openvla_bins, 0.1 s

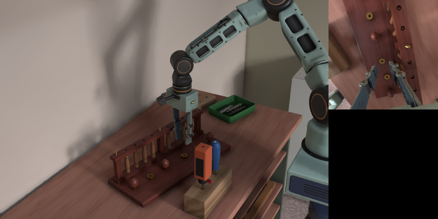R 66 93 1543, 4 87 49, -70 -33 63, 37. Base. Camera 938, -4 -88 -48

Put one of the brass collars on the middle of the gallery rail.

128 134 131 128 128 128 68 128 128 128
